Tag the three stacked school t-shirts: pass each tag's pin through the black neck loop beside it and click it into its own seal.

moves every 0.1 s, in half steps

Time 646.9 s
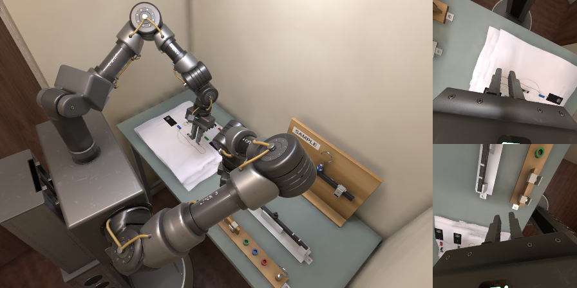C550 R518714381500600500468500405018e537609332 L486713436483596479423500564016e447609473

L531524521519510484500
L518514510511506491500
hold
L500502500502500499500
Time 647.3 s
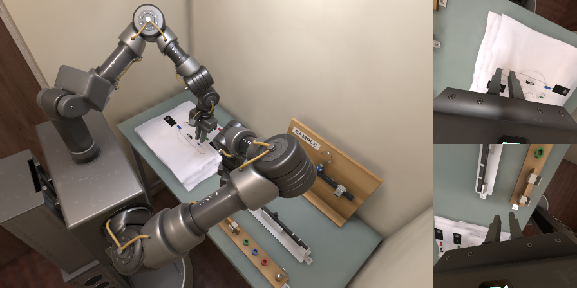C550 R518714381500600500468500405018e537610332 L489715438487598486426500567016e450609469

hold
hold
hold
hold
L500500500 B500500494
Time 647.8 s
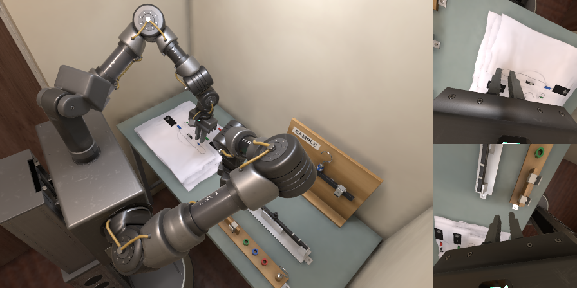C550 R518714381500600500468500405018e537610332 L489715438488598487425500567016e450609469

B500500481
B500500464
R501500495 L502500496 B500500449
B500500438
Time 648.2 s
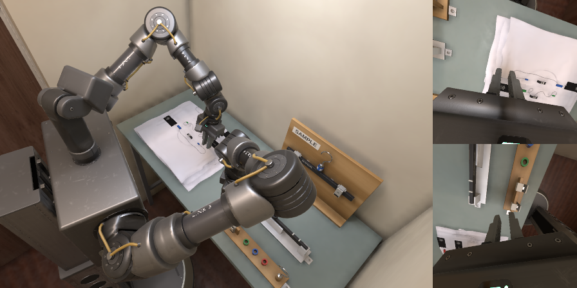C550 R520714368500600500458500409018e535610321 L498716429486598488433500575016e460609465

R501500495500502500500 B500500430
L501498497500502500500 B500500427
B500500427
B500500431
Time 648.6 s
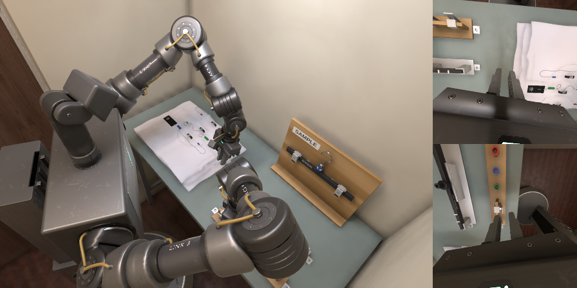C550 R521714345500600500439500421018e525609296 L512715409484598491451500587016e482609453

B500500440
B500500452
B500500466
R499498505 L499500505 B500500481
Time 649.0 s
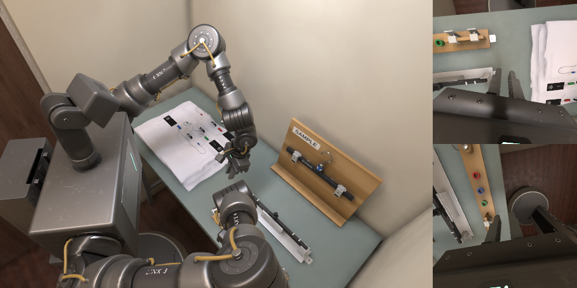C550 R519714330500600500429500429018e516610280 L519715395483598493463500593016e496609441

B505500495
R500500504500498500500 L499500505500498500500 B517500501
B533500501
B546500500
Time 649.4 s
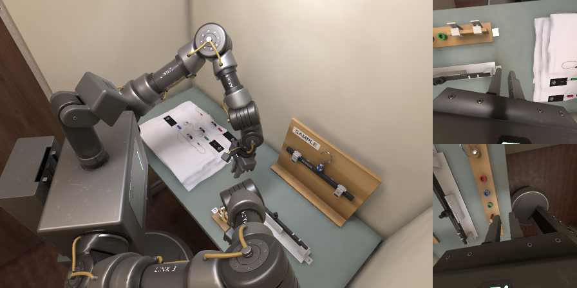C550 R527714332501600500430501429018e522610280 L526715396483598493462500593016e503608441

B554500500
L506504499 B554500500
B549500500
B535500500
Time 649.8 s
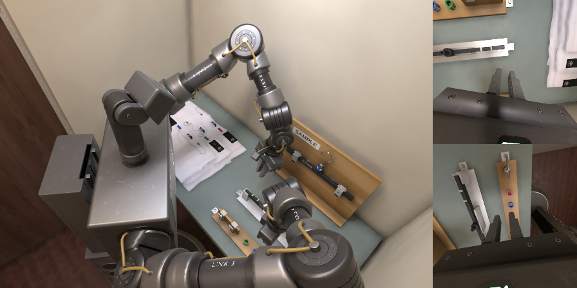C550 R550715334500600500430500429018e543610282 L550716399482598493462499593016e525609444

B520500500
B506500503
B500500509
B499500519
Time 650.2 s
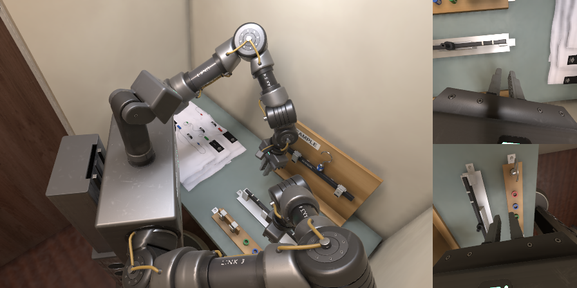C550 R552714336500600501431501428018e549610284 L551715400483598493461499592016e529609445

B500500529
R503502505 L503502505 B500500538
B500500547
R499498503 B500500555
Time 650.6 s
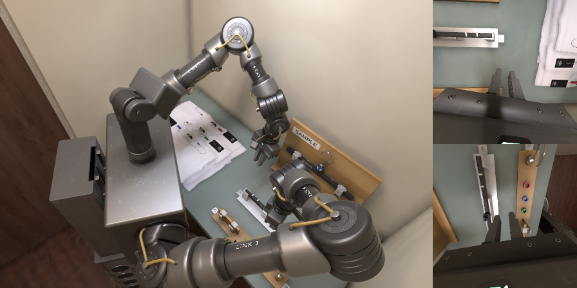C550 R555715347500600501438500421018e556610295 L547716411483598492452499588016e520609454

L496498500 B500500562
B500500568
B500500574
B500500578
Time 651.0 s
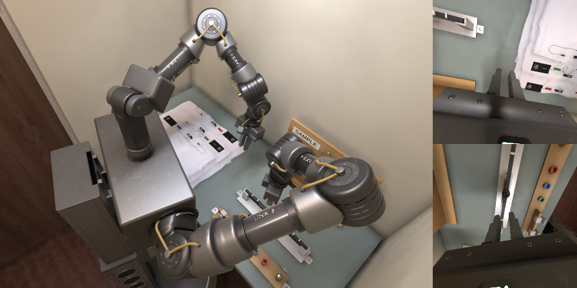C550 R554714372500600501457500410018e566610318 L532716432486598488434500575016e499609466

R498500501 L499500503 B500500582
R497500502 B500500583
B500500585
B500500584
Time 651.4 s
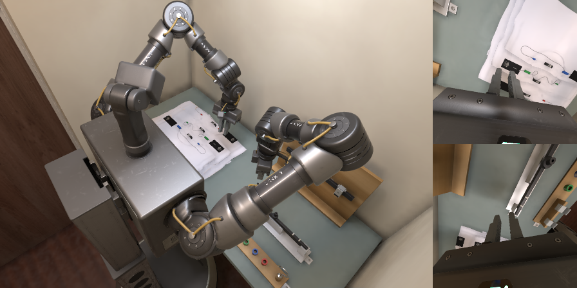C550 R547714398500600500480500402018e571610349 L511716452489598485418500557016e471609477

B500500583
B500500582
B500500578
B500500573
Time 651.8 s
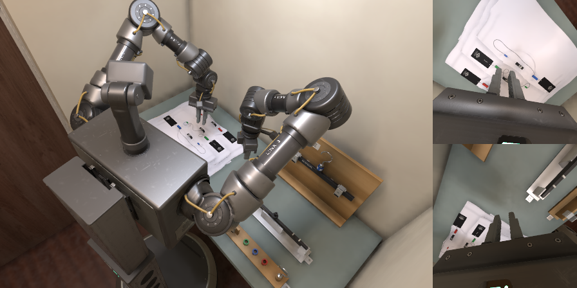C550 R534714421500600500503500400018e570610379 L487716465493598483407500536016e442609480

B500500568
L501500497 B500500561
B500500554
B500500545
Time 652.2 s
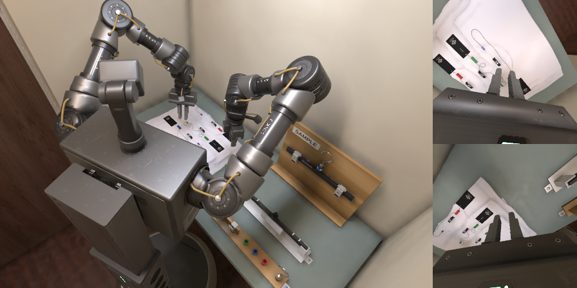C550 R522714435500600500521500402018e564610401 L468716470496598482402500520016e420609477

R503500498 B500500537
B500500528
L502500499 B500500518
R501500497 B500500508
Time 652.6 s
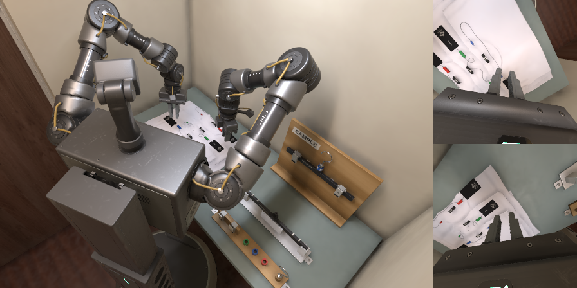C550 R516714441500600500527500404018e560610411 L460716472497598482401500513016e410609475

L504498500
hold
R502498499
hold
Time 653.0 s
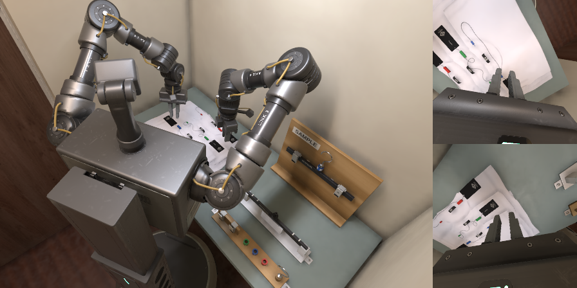C550 R516714441500600500528500404018e559610412 L460715472497598482401500512016e410609475

hold
hold
R507516519500488500500 L518516526504484500500
R515532537500478500500 L537534554506468499500e519546524
R521548555499468498500 L552550578509456499500e529568532
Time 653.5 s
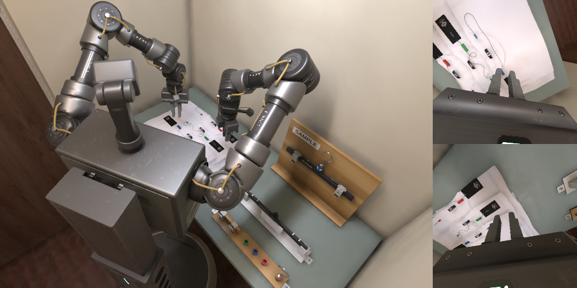C550 R518717444500600500535500406018e560612414 L463718476499599484400500502016e412612477

R524552563500466500500 L559556590512450500500e540572527
R522550559500466500500e503556533 L562558591513448502500
R520546549500470500500e508558528 L562556587514450503500e561576512
R515546537502476499500e501548525 L557552580514454503500e559580509
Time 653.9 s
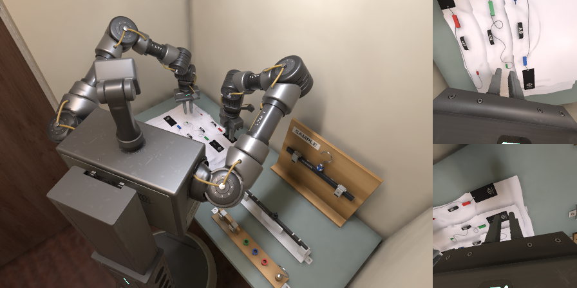C550 R522727455500600499555499417018e560623420 L475730494502600491405499468016e422627481

R512544532502480499500 L551552572511458503500
R509538527502486499500e500536516 L540548562509464504500
R506530522500488500500e509540511 L532546553507470503500
R503518510e510530505 L529538541507476503500e543562490
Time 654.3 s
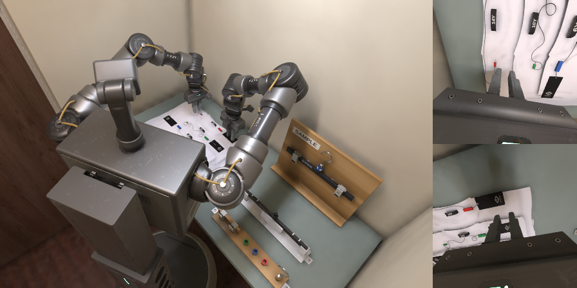C550 R524735461500600500564499423018e559631424 L483739506501600497416499446016e433641480

L523530530505482501500e533552492
L513518518504490500500e520534495
L504504507503496501500e508510498
hold
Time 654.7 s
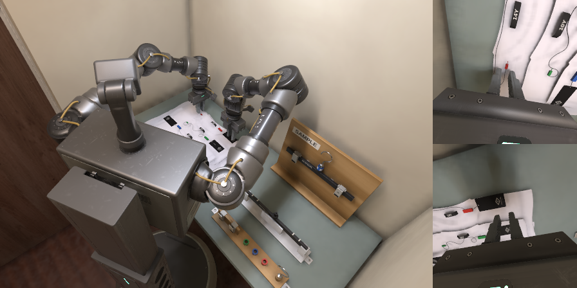C550 R524736461500600500565500424018e560632424 L487744512500600500422500437016e438649479

R500500500
L500500500
hold
hold
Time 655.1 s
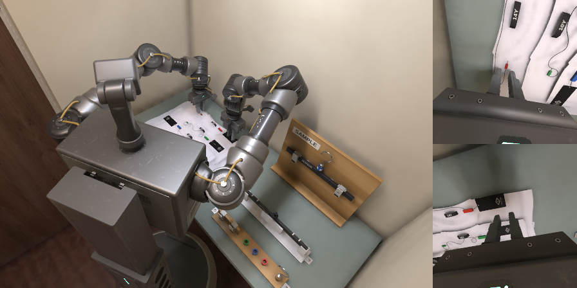C550 R524736462500600500565499424018e560632424 L487744512500600500422500437016e438649479

hold
hold
L498510501500500500496
L498520501
L498520501
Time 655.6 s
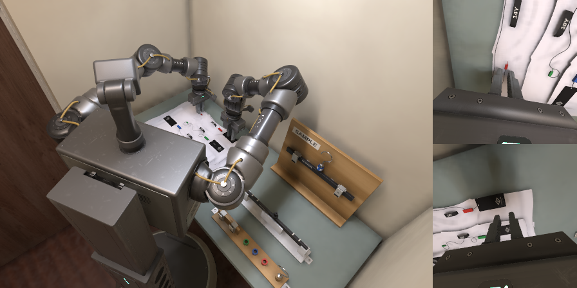C550 R524736461500600500565500424018e560632424 L486746512500600500422500437012e438650479

L498512501
hold
L500502500500500500488
hold
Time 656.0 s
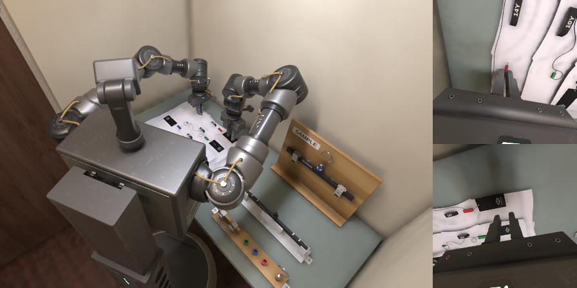C550 R524736462500600500565500424018e560632424 L486747512500600500422500437005e438651479

L500500500
hold
L500498500
L500490500
L501482497500496500500
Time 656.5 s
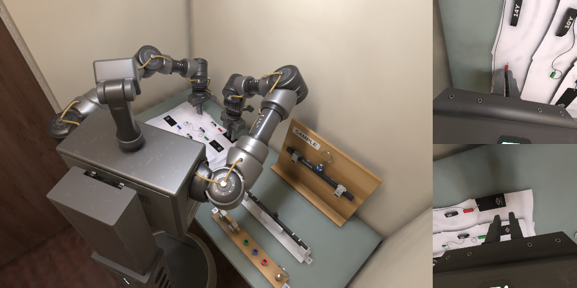C550 R524736462500600500565499424018e560632424 L486746512500600500422500437005e438651479

L503480489500482500500
L505484478500464500500
L511486463500438500500
L515488451500418500500
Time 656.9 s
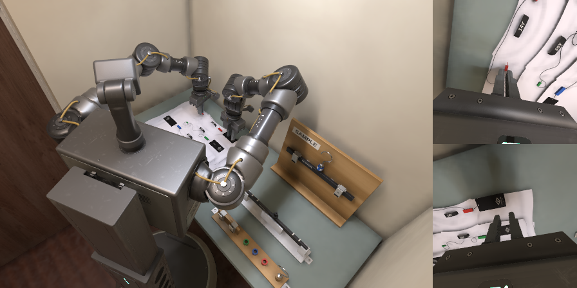C550 R524736462500600500565499424018e560632424 L487743508500600500439500421005e437649480

L518490445500408500500
L517494447500412500500
L519498454499418503500
L517502459499424505500e525512487
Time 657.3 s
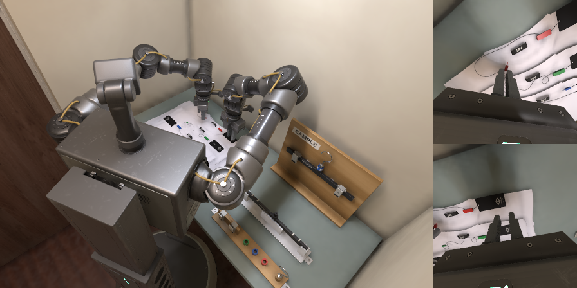C550 R524736462500600500565499424018e560632424 L492742497499600500502500400005e437651480

L518508461497430511500e543504474
L518510464497432514500e552500466
L519510465496436516500e556512464
L516508469495442515500e553514461
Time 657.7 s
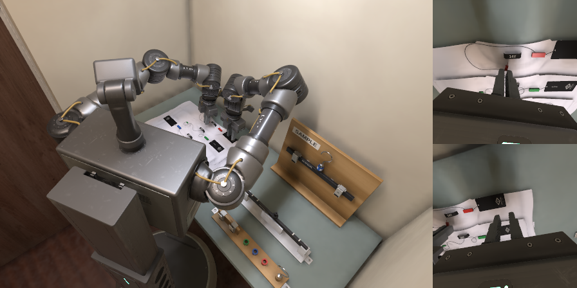C550 R524736461500600500565500424018e560632424 L495744490490599495547500412005e446652474

L512510474494452513500e544516469
L509506483493462509500e531512474
L505504490496478505500
L502500496
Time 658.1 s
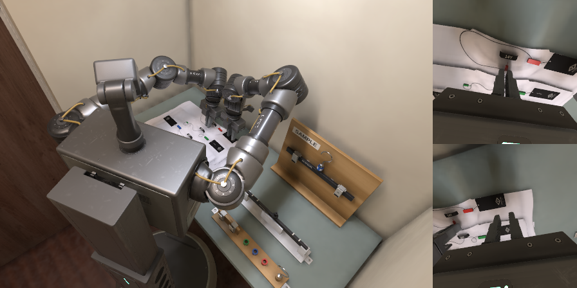C550 R524736462500600500565500424018e560632424 L497745486487599489565500424005e453655469

hold
hold
hold
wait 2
L503504505502500496500
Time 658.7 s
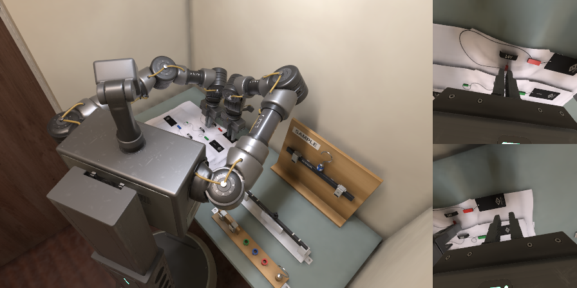C550 R524736462500600500565500424018e560632424 L497745486487599489565500424005e453655469

L507508512507502491500
L510508513
L511504510
L511500507
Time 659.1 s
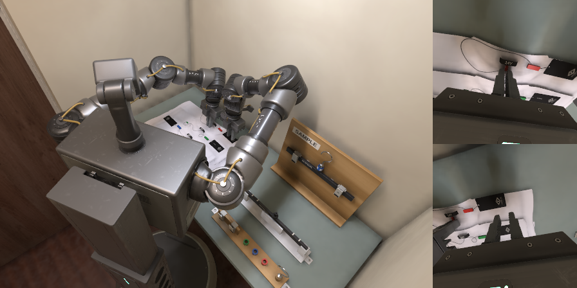C550 R524736462500600500565499424018e560632424 L499746489490599492565500424005e452656470

L511500507502500499500
L510504508510500489500
L507506508516500481500
L503500505513498483500
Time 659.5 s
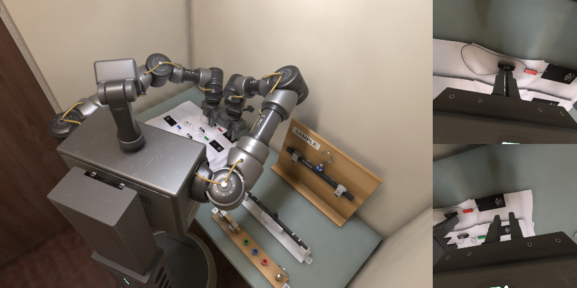C550 R524736461500600500565500424018e560632424 L501747490498600499564500424005e448656473

L501498502505500492510
L502498499502500499507
L503500498
hold
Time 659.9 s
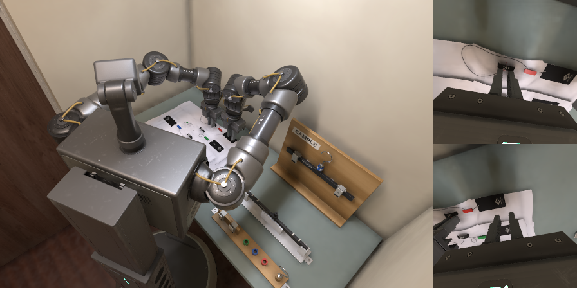C550 R525736461500600500565500424018e560632424 L501747490500600500565501424012e446655475

hold
L493500497
L491502493
L493500492
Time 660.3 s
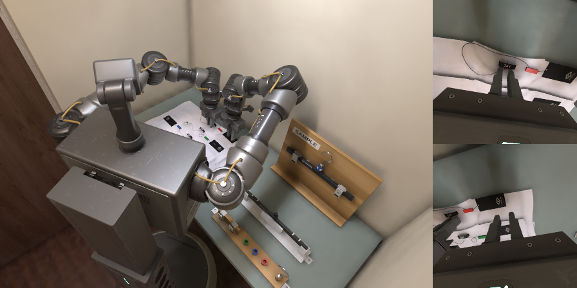C550 R524736462500600500565499424018e560632424 L500747490500600500565500424012e445655475

L498500497500500500488
hold
hold
hold
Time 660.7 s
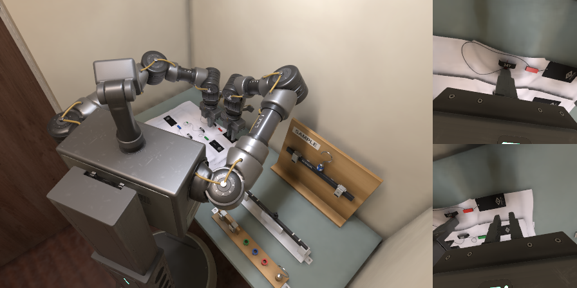C550 R524736462500600500565499424018e560632424 L500747489500600500565500424000e444655476

L500500500
L505500504
L509500507
L509500507
